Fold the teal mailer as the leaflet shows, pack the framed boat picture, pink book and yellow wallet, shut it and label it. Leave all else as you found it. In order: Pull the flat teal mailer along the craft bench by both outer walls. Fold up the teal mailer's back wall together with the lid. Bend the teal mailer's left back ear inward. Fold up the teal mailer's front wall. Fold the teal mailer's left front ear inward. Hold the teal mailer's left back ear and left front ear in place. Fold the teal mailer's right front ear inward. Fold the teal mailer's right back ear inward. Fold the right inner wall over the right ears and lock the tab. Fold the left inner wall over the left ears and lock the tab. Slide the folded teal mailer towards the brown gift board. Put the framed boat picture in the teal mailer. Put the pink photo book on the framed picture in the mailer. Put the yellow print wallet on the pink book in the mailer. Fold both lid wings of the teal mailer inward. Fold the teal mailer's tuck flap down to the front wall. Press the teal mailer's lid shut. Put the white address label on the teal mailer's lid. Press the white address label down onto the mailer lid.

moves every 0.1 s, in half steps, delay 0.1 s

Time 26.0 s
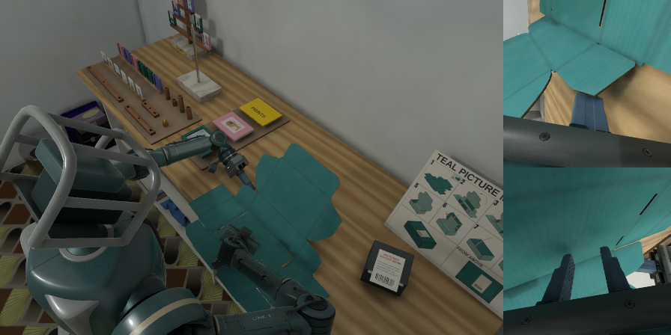C546 R497765430515570570413475543039e535705338 L501764474559550437472586542000e408723467

R529500475474424481500e514364508 L497506506
R527498473474426481500 L497506506
R522496482482448487500
R514498491490470493500 L497504503
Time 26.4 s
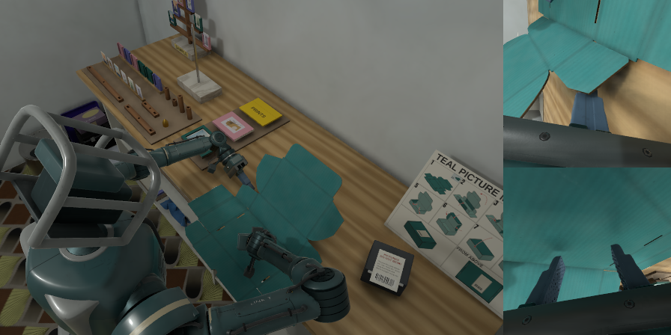C546 R503765424491582557400492495060e538677339 L500765475559550437472586542000e408723466

R507502493493480496500
R507502493494482495500
R507502493494484495500e468452538
R508500494493484493500e474464528 L499502501
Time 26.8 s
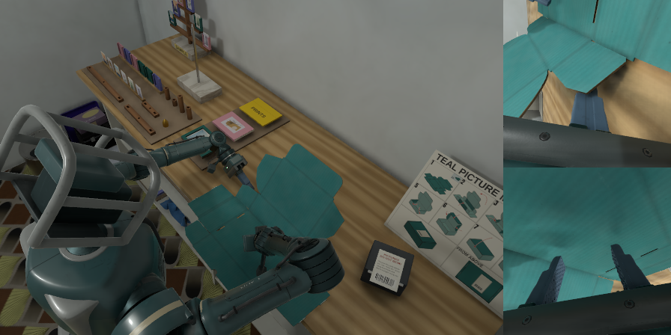C546 R505765422486585551402495480060e533663347 L500765475559550437472586542000e408723466

R510498495494484495500e490482507 L499502501501498499500
R510500495494484495500e509506487
R511502491493480493500e526534469 L499502501
R515502484487466491500e542564443 L499504504
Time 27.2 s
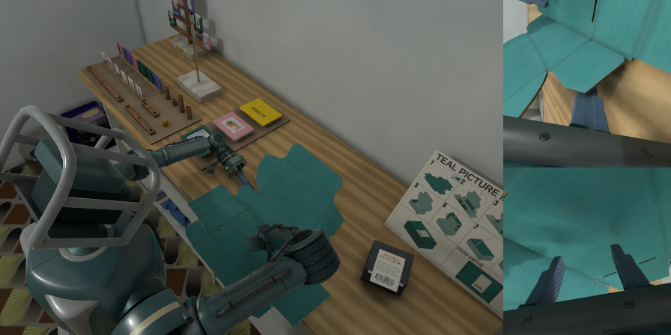C546 R507765421483588545405498469060e530659349 L500765476560550438472586542000e407724466

R523502478482452487500e539576443 L499504504
R523510478484452488500e520556472 L499504504
R516522485488466492500e506532497 L497504506
R508532494494482495500e502534507 L496506504501500499500
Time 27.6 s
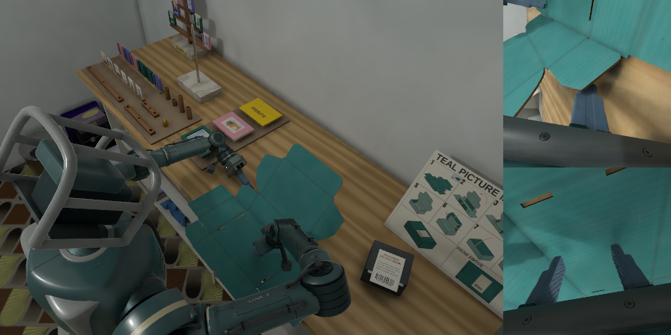C546 R511766417479593529419500442060e537672340 L499766477560550438472586542000e408724466

R504538498497492497500e503544503 L496508504
R501530499e503532497 L483498492501500501500
L461484475504500504500
R503524497 L449478458509498508500e400500517
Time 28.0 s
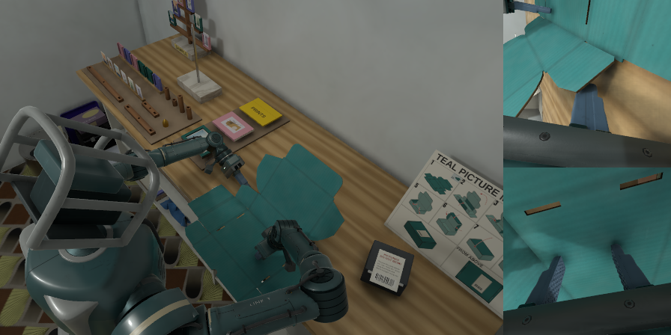C546 R512770417478594527422500438060e537678340 L497766476560551438472586543000e406724467

L451476447513498509500e403488517
L469478439517498511500
L490480434526496510500
L510484436536492511500
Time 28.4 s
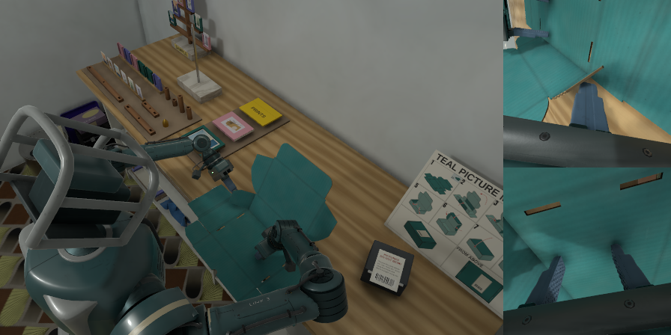C546 R512770417478594527422499438060e538678340 L488761464558562447465578552000e387722470

L526488442544488511500
L542492452549486509500
L552498464547486508500
L534490493531490504500
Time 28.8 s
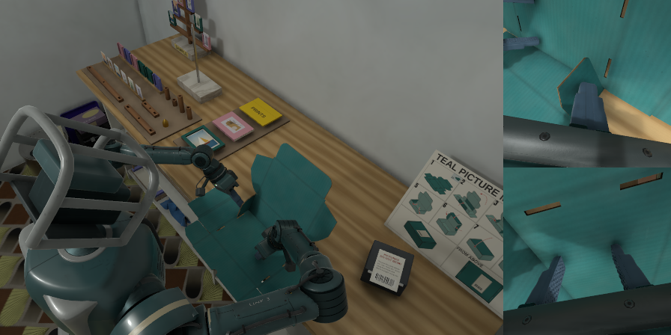C546 R512770417478594527422499438060e538678340 L493759453556579475455554571000e387718472

L494472527
L463446540
L456420524
L456424498
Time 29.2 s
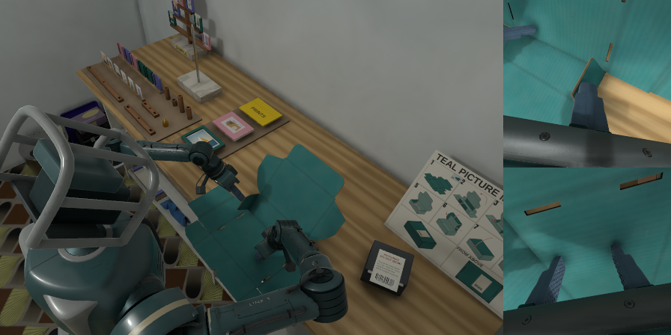C546 R512770417478594527422499438060e538678340 L491750457556582485452547574000e388715474

L454454474
L450498451500500497500
L448534433501500496500
L446554423501500496500
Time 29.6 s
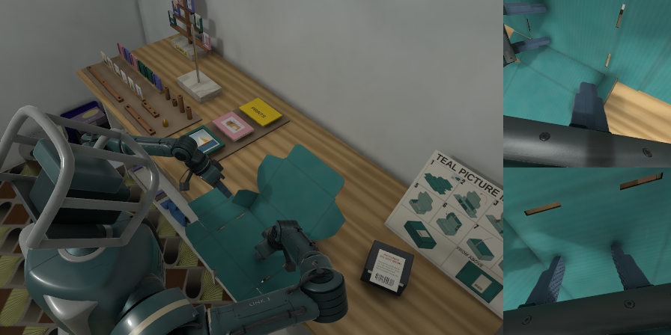C546 R512770417478594527422499438060e538678340 L481743449557581485452547574000e379710475

L447560419501498496500e458516483
L450558416500494497500
L454554414494490497500
L462552408489480498500
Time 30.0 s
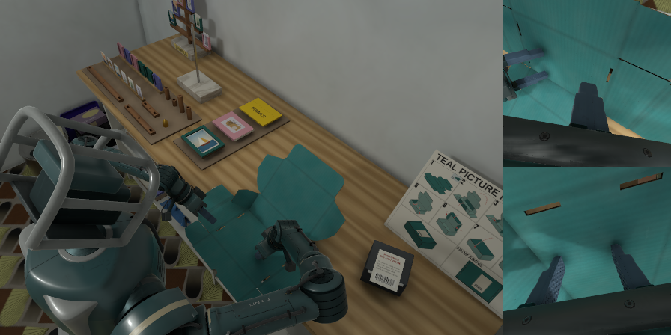C546 R512770417478594527422499438060e538678340 L469755432560579488451548573000e369714472

L471548405482470499500
L476544402477464501500
L479544402476460500500
L484532426482470499500
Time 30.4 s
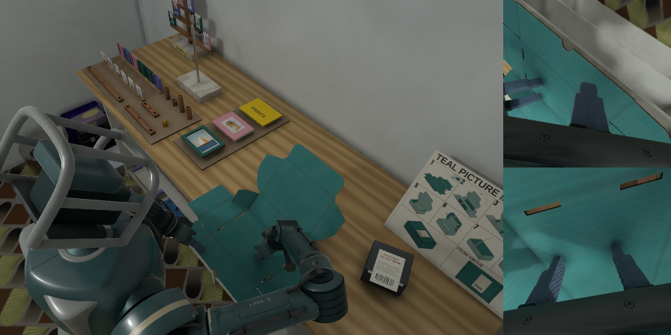C546 R512770417478594527422499438060e538678340 L462765411563577491438557554000e367728462

L493514466492486500500
hold
L503502503500500500500
hold
hold
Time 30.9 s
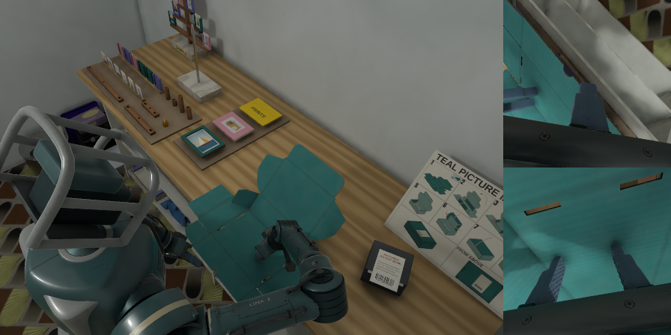C546 R512770417478594527422499438060e538678340 L460768403564577492433560543000e367738453

L509518502500498500500
L518544501500496500500
L528556504e514514488
L534550513e520508499
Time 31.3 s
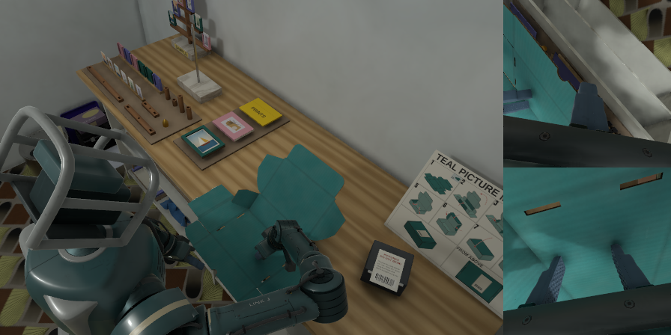C546 R512770417478594527422499438060e538678340 L463773403564577494432560542000e367739451

L530512517
L515462511501500501500
L515428511509506502500
L525422517517512505500
